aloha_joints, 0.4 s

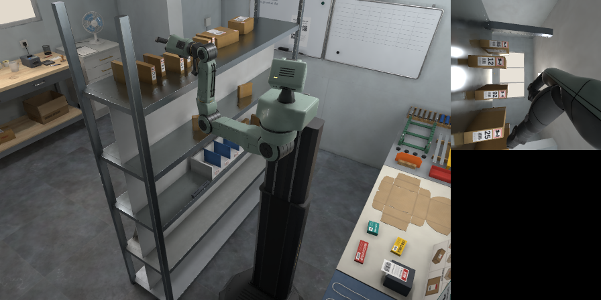R joints 102 75 110 5 -99 -53, -57 -651 907, -57 -71 -41, 56 -70 44, 92, tips 20 -15 147, 27 50 77, 6 140 147, -13 45 71. Torso joints 827. Base. Camera 1088 443 1440, -67 -46 -58, -57 82 1
[1.781, 1.306, 1.925, 0.088, -1.723, -0.921, 0.79, 0.020, -0.015, 0.147, 0.027, 0.050, 0.077, 0.006, 0.140, 0.147, -0.013, 0.045, 0.071, 0.827, 0.000, 0.000, 0.000]

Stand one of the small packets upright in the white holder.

[1.723, 1.510, 1.542, -0.031, -1.779, -0.704, 0.79, 0.020, -0.015, 0.147, 0.027, 0.050, 0.078, 0.006, 0.140, 0.147, -0.013, 0.045, 0.071, 0.827, 0.000, 0.000, 0.000]
